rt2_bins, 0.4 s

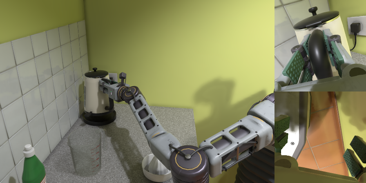R 96 -307 289, 11 -4 -99, 22 -97 7, 112. L 722 516 1125, 100 4 -6, 4 -100 0, 23. Camera -236 1018 1536, 75 -54 -38, -59 -81 0

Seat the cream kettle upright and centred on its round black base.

0 128 128 128 128 128 128 0 132 129 129 129 127 127 255
